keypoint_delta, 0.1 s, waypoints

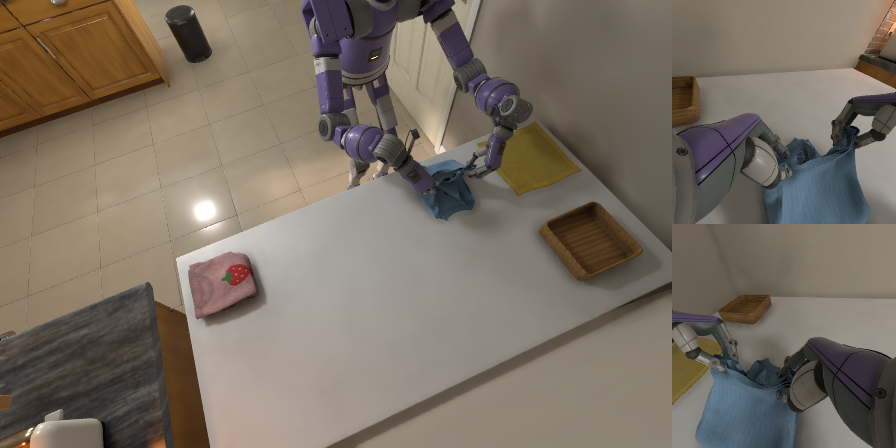R 235 920 637, 47 77 42, 46 20 -87, 0, tips 14 43 122, 27 53 125, 4 57 125, -13 50 122. L 352 919 671, -64 77 5, -15 -19 97, 0, tips 14 -41 123, 21 -55 126, 3 -54 126, -12 -48 122. Base. Camera 1833, -8 88 47, 100 9 0

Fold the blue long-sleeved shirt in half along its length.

R501504496502503491502501491t506530484i493483491m501488494r500500500 L501504496502503491503501491t506466482i498524488m502512494r500499500 B501500500
